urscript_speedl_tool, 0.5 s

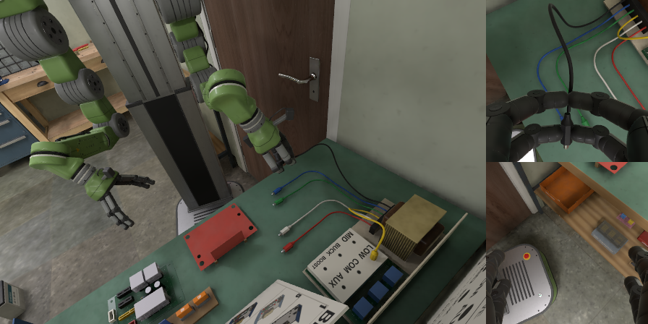R -429 507 435, 55 83 -5, -15 4 -99, 126, tips 18 -74 147, 18 74 147, -18 74 147, -18 -74 147. L 35 443 457, 44 90 -2, 3 -4 -100, 0, tips 18 7 131, 18 -6 131, -18 -11 129, -18 11 130. Base. Camera 560, -13 67 73, 98 19 0

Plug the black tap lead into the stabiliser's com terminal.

speedl(in_tool([0.000, 0.000, 0.000, 0.00, 0.00, 0.00]), a=5) # right
rq_move(0) # right
set_thumb([0.000, 0.000, 0.000]) # right
set_index([0.000, 0.000, 0.000]) # right
set_middle([0.000, 0.000, 0.000]) # right
set_ring([0.000, 0.000, 0.000]) # right
speedl(in_tool([0.067, 0.159, -0.004, -0.38, 0.69, 0.56]), a=5) # left
rq_move(255) # left
set_thumb([0.000, 0.000, 0.000]) # left
set_index([0.000, 0.000, 0.000]) # left
set_middle([0.000, 0.000, 0.000]) # left
set_ring([0.000, 0.000, 0.000]) # left
set_base([0.000, 0.000, 0.000])
